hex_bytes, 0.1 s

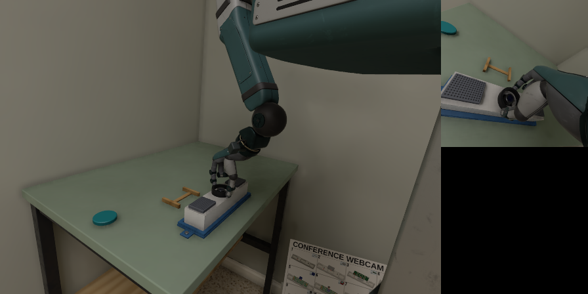R 24 269 563, -4 100 -4, -59 1 80, 30, tips 15 15 124, 17 74 125, 6 45 63. Base. Camera 1133, 2 26 96, 100 -8 0

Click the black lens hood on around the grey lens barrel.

8008087DE800800800D83800800800800800800800800800800800800
